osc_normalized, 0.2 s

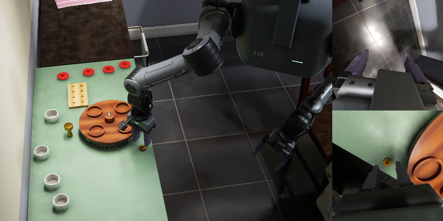R 336 -418 911, 0 0 -100, -24 -97 0, 41. L 161 34 789, 26 -38 -89, -15 -92 35, 94. Base. Camera 1464 87 2193, -69 -25 -68, -34 94 0

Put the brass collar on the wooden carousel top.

[0.001, 0.002, -0.037, 0.000, 0.000, 0.000, 0.14, 0.000, 0.000, 0.000, 0.000, 0.000, 0.000, -1.00, 0.000, 0.000, 0.000]
